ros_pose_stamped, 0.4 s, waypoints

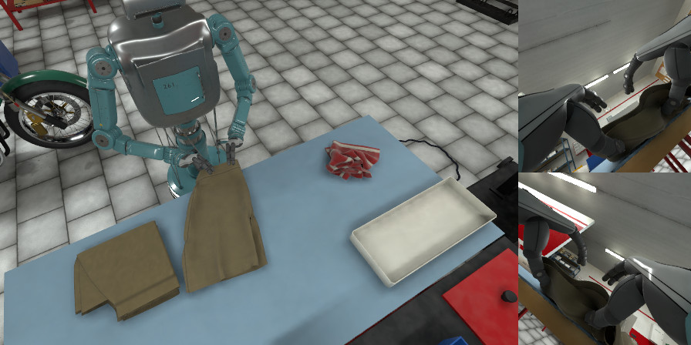R 508 -49 56, 87 35 -36, 33 14 93, 69, tips 16 7 124, 21 90 125, 4 92 125. L 514 46 58, 83 -42 -36, -32 16 -93, 72, tips 15 -5 124, 21 -91 126, 4 -93 125. Base. Camera 1188 -180 956, -53 27 -81, 49 87 -2
right_pose: {position: {x: 0.5080, y: -0.0491, z: 0.0558}, orientation: {x: 0.460, y: 0.684, z: 0.469, w: 0.317}}
right_gripper: {position: 0.0689}
right_thumb: {thumb_x: 0.0156, thumb_y: 0.0069, thumb_z: 0.1243}
right_index: {index_x: 0.0209, index_y: 0.0897, index_z: 0.1254}
right_middle: {middle_x: 0.0039, middle_y: 0.0919, middle_z: 0.1254}
left_pose: {position: {x: 0.5139, y: 0.0458, z: 0.0582}, orientation: {x: -0.431, y: 0.702, z: -0.483, w: 0.296}}
left_gripper: {position: 0.0718}
left_thumb: {thumb_x: 0.0153, thumb_y: -0.0052, thumb_z: 0.1245}
left_index: {index_x: 0.0211, index_y: -0.0913, index_z: 0.1255}
left_middle: {middle_x: 0.0039, middle_y: -0.0928, middle_z: 0.1254}
base: {forward: 0.0000, left: 0.0000, turn_left: 0.000}

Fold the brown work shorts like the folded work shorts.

right_pose: {position: {x: 0.5060, y: -0.0504, z: 0.0520}, orientation: {x: 0.460, y: 0.684, z: 0.469, w: 0.317}}
right_gripper: {position: 0.0554}
right_thumb: {thumb_x: 0.0151, thumb_y: 0.0135, thumb_z: 0.1243}
right_index: {index_x: 0.0208, index_y: 0.0813, index_z: 0.1254}
right_middle: {middle_x: 0.0039, middle_y: 0.0838, middle_z: 0.1254}
left_pose: {position: {x: 0.5122, y: 0.0467, z: 0.0537}, orientation: {x: -0.431, y: 0.702, z: -0.483, w: 0.296}}
left_gripper: {position: 0.0593}
left_thumb: {thumb_x: 0.0154, thumb_y: -0.0116, thumb_z: 0.1245}
left_index: {index_x: 0.0210, index_y: -0.0848, index_z: 0.1255}
left_middle: {middle_x: 0.0039, middle_y: -0.0848, middle_z: 0.1254}
base: {forward: 0.0004, left: -0.0001, turn_left: 0.000}
